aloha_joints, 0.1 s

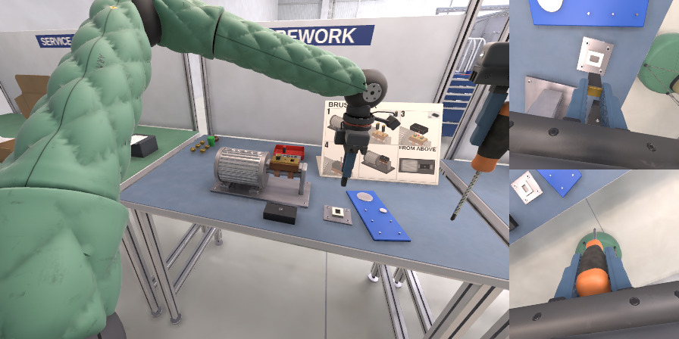R joints 117 38 -82 115 -60 102 -100, 578 -69 332, 1 0 -100, 4 -100 0, 29. L joints -47 145 53 111 120 -71 -11, 706 138 157, 0 0 -100, -94 -34 0, 17. Torso joints 513. Base. Camera 137 51 449, 72 49 -48, 56 -83 -1
[-0.815, 2.523, 0.921, 1.932, 2.092, -1.246, -0.197, 0.16, 2.043, 0.660, -1.427, 2.011, -1.051, 1.778, -1.743, 0.26, 0.513, 0.000, 0.000, 0.000]

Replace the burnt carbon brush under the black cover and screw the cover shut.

[-0.812, 2.470, 0.988, 1.902, 2.097, -1.351, -0.225, 0.00, 2.043, 0.659, -1.428, 2.010, -1.052, 1.778, -1.744, 0.00, 0.513, 0.000, 0.000, 0.000]
